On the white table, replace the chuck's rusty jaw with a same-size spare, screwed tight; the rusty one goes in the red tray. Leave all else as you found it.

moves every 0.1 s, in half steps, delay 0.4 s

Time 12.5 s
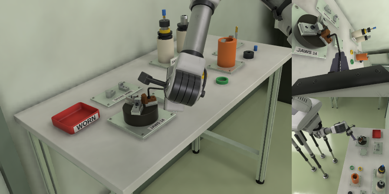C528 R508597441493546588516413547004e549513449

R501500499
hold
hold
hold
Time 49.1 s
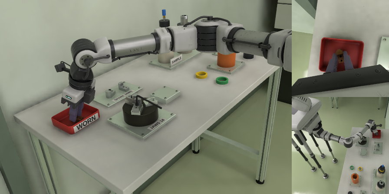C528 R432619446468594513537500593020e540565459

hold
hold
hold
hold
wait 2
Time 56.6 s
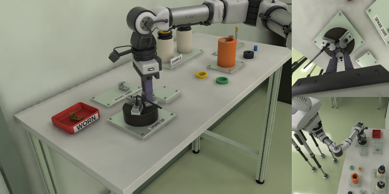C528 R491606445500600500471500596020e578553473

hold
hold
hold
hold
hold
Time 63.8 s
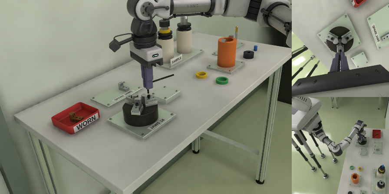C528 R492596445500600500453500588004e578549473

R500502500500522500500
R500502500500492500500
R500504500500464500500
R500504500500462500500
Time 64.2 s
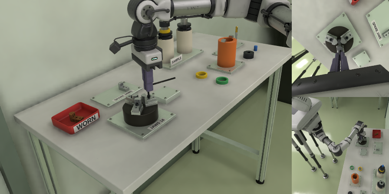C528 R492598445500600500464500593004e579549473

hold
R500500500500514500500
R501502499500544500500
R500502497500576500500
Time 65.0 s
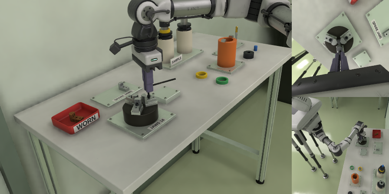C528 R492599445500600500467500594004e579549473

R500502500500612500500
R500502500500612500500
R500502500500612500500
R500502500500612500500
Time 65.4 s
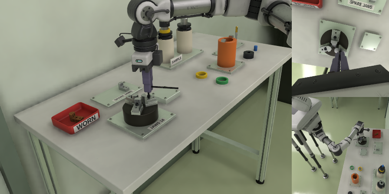C528 R492599445500600500541500591004e579547473

R500502500500604500500
R500502500500566500500
R500502500500526500500
hold
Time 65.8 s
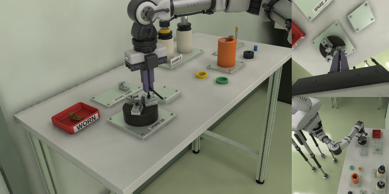C528 R492599445500600500595500532004e579543472

hold
R500502500499498499514
hold
R501502499500500500500
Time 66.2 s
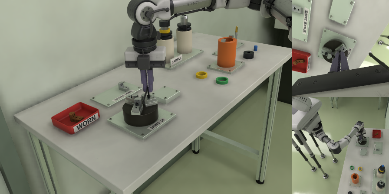C528 R492599445500600500598500482004e579540471

hold
hold
hold
hold
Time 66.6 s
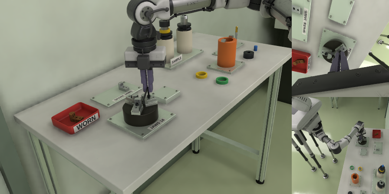C528 R492599445500600500598500483004e579540471

hold
R500478500
R505460494500500500482
R524468471
R539494449e521496501
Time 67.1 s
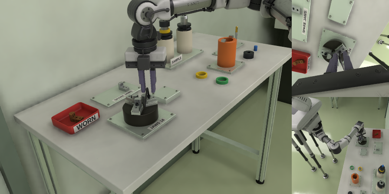C528 R492599444500600500598500482018e579540471

R535526453
R517544467499498499500
R482538475499494499500
R450518481500488500500
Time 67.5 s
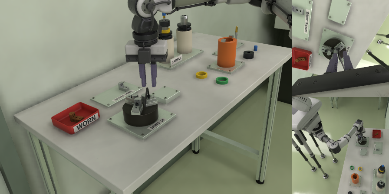C528 R494593442500600500598500483018e581537471

R424504503500486500500
R416500532500486500500
R436500563500486500500
R465502585500486500500
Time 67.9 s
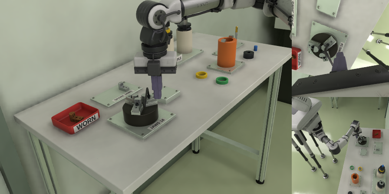C528 R497600434500600500599500484000e580540471

R508500592500486500500
R543500583501486501500e560514515
R574500555501486501500
R591500519501486501500
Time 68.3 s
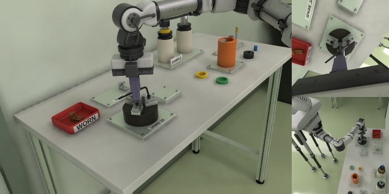C528 R482600439501600500600499495000e568541470

R588500475500486500500
R571498441500488500500
R535500415499486499500
R499500407499486499500
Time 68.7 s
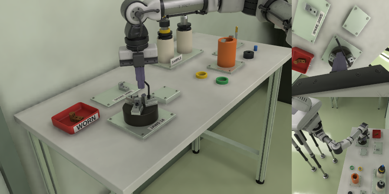C528 R489601456500600500600500505000e578543472

R459500418499486499500
R430500441500486500500
R411500478500486500500
R409502516500486500500
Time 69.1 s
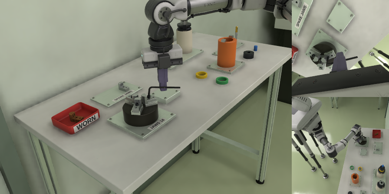C528 R503600446500600500599500515000e591542473

R429502557500488500500
R457500582500486500500e484516499
R498500593500486500500
R535500586501486501500
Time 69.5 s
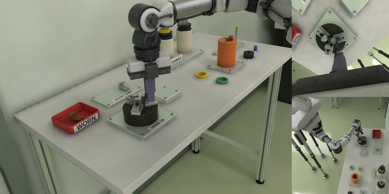C528 R491600433500600500597500525000e574541471

R569500561501486501500
R589500528500486500500
R590500485500486500500
R577498449500486500500
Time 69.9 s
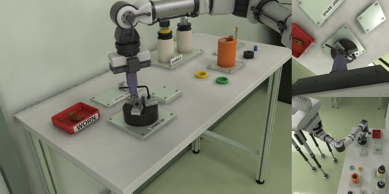C528 R481601448501600499594499535000e569544470

R545498419500486500500
R509500408500488500500e479502499
R467502415499488499500
R436502433499486499500
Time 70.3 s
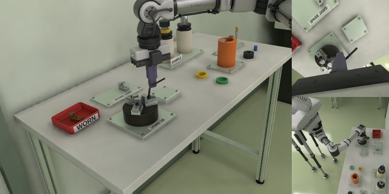C528 R497601455500600500590500544000e587544473

R414500469499486499500
R407500507500486500500
R423502548500486500500
R449502578500486500500
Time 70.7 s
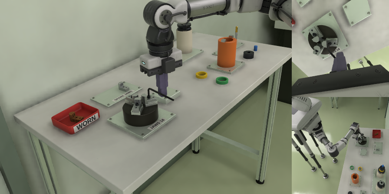C528 R501601438499600500585500553000e585544473

R490500594500486500500
R526500590501486501500
R562500568501486501500
R585498538501486501500
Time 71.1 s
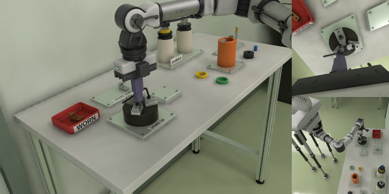C528 R483601437500600500579500561000e568544470

R590498494500486500500e588506508
R580500457500486500500
R552502426500486500500
R519500409500488500500
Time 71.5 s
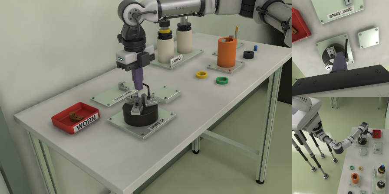C528 R487601455500600500572500569000e576545472

R477500410499486499500
R442500427499486499500
R418502462499486499500
R409500498500486500500
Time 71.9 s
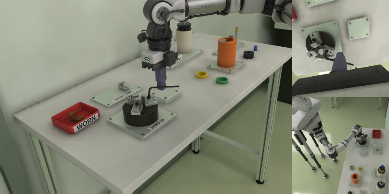C528 R503601448499600500565500576000e591546473

R420500540500486500500
R441500570500486500500
R480502590500486500500
R516500591501486501500
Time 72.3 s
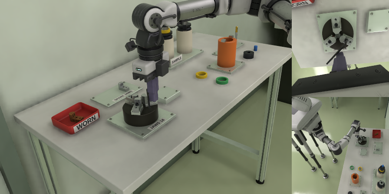C528 R493601434500600500557500582000e576544472

R554500574501486501500e569512514
R580498546501486501500
R592500503500488500500
R586500468500488500500
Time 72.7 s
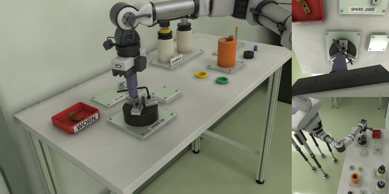C528 R481601445501600499548500588000e568545470

R561500442500486500500
R536500432499486499500
R513500439500486497500
R502500453500486497500
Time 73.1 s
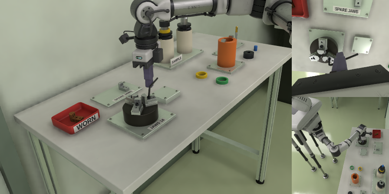C528 R495601456500600500539500592000e585547473

R500500470
R501500482
hold
hold
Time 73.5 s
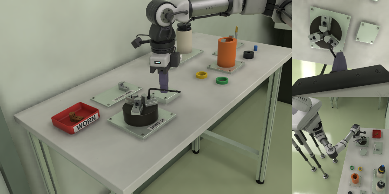C528 R504601444499600501530499595000e591546473

R503500494
R501496501
R505480510
R506462514501498499517
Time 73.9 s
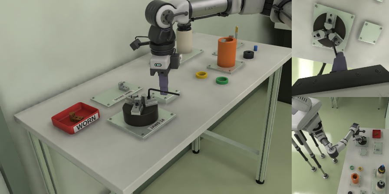C528 R504601442500600502527498596000e589546473

R506462505521500498500
R505476491541502497500
R504488481551502495500e446434482
R505494480555502494500e430438479
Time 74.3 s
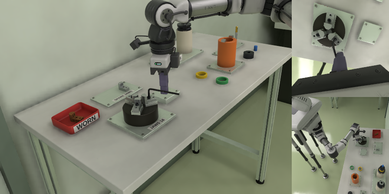C528 R504600443500600501526499596000e590545473

R506498481555502494500
R506498481555502494500
R505496480555502494500
R505494477555502494500
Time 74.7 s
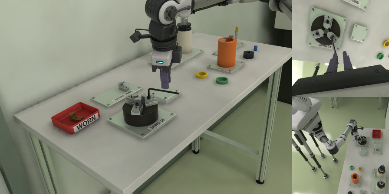C528 R505594442502597525527475593017e585534470

R505494477554500495500
R505494477554500495500e391478435
R506496479552500494500e390464412
R505500483548502495500e398456398
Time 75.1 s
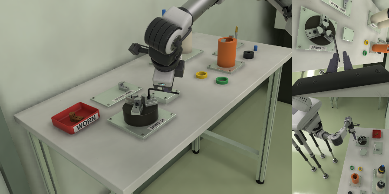C528 R507593439507579561526439575017e566522463

R504516496531502499500e429482432
R505532507e465514479
R503528511501500499500
R500512506
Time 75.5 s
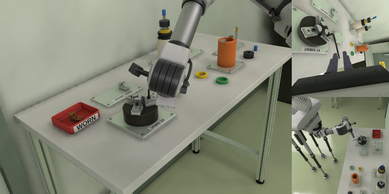C528 R508592434509549587524414546017e543516449

R499502499
hold
hold
hold
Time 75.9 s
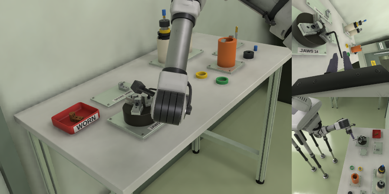C528 R509597434510536593524408533017e533515440

hold
R500502511496500499500
R501504523493500496500
R504506525494500497500
R502508521
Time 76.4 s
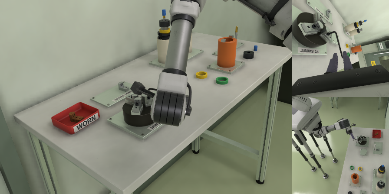C528 R509597434510536593523408533017e533516440

R502506513
hold
R500500500
R500500500500500500483
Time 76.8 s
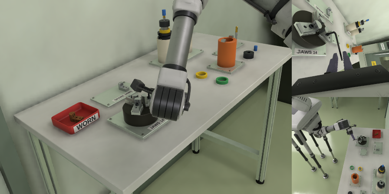C528 R509598438510539592522409536017e537515443

R500500500
hold
hold
hold
hold
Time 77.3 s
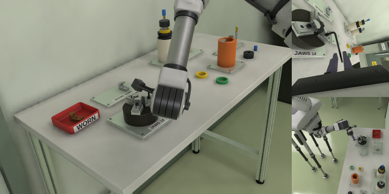C528 R509599439510539592522409536017e537515443

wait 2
R497496497490506496500
R494492495483516492500
R493492490481528494500
R489496485487534496500
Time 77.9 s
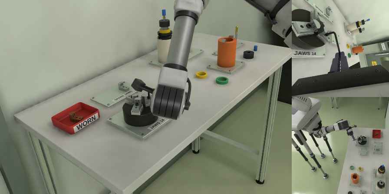C528 R509599439510539592522409536004e537515443

R486498479493538499500
R484498477499540501500
R482500478500540503500e470520486
R481502480500540503500e471510479
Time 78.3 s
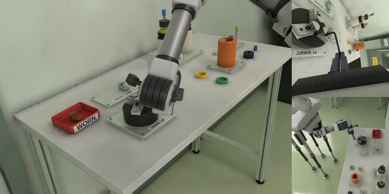C528 R508597438525548584524413542004e539515445

R479502481503538503500e469504474
R477502484503538503500e471502473
R478502485502534504500e478500477
R480502489502526504500e484502482
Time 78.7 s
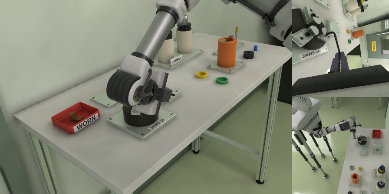C528 R506597434546549574533413537004e534519443

R486502495502514504500e491500489
hold
hold
R497502503503488503500
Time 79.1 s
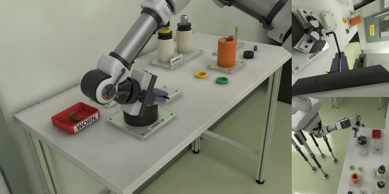C528 R503597431565549559541413527004e529520439

R505502507503478503500
R509502511502472504500
R510496512500472503500
R505474510501482501500
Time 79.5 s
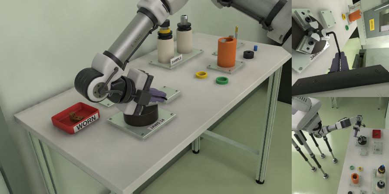C528 R502597430568549554543413524004e528520437

R502456507500492503500e526468502
R509462519488498513500e557476536
R518480536477498525500e590486567
R523496549469498534500e618498584
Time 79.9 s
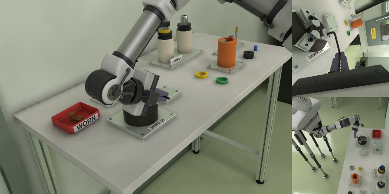C528 R504597432557550565539414531004e531516438

R523502551465496538500e635518589
R523504554462496538500e648544590
R523502554462496538500e653552576
R523504554463498540500e654548552
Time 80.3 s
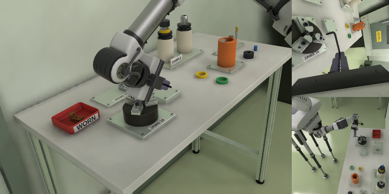C528 R506590437547563561548423542004e549511449

R522508550465498541500e649548534
R519518545463496540500e643564525
R517528540463496540500e632578516
R514540538463496540500e623596508
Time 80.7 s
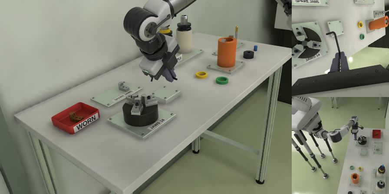C528 R510590447528586544563450559004e572518463

R511546535465496541500e613610498
R511550532465496541500
R513548531466498540500
R511544529468498538500
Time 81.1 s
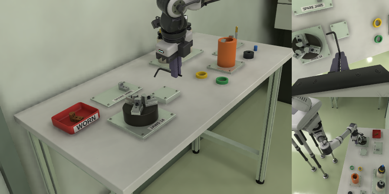C528 R514594457500598519571487570004e602531469

R510542528469496534500
R508542521477498525500
R505538510488500513500
R503524503496500504500
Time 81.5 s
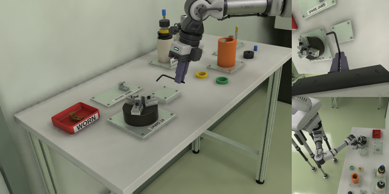C528 R517604464471595492567526570004e624554467

R500510500
hold
R500500500
hold
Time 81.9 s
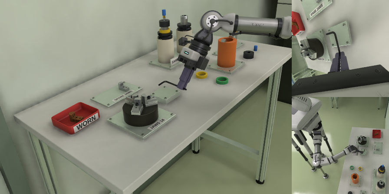C528 R518612469454586476559549564004e633572462

hold
hold
R500514500496498502500
R500526500490498502500
R500528500
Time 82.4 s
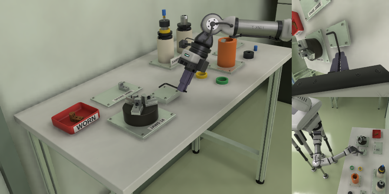C528 R518613469454586476559549564004e633573461

R500520500497500500500
hold
hold
R500502500
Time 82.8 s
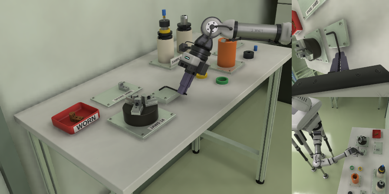C528 R518617469454584472558553562004e633575461

hold
R500502500500500500513
hold
hold
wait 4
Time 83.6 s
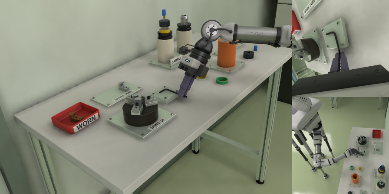C528 R518619469454584472558553562004e633577461

hold
R510480507
R523458513501500499540
R530438512511502494540
R530430503522504488540e520436499
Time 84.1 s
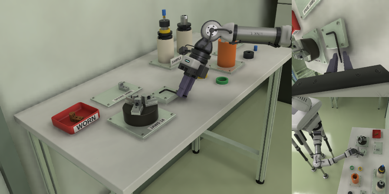C528 R518619469454584471558553562017e633577461

R528428493532506483540
R525430488537506480540
R524430486542506479540
R522430485542506479540
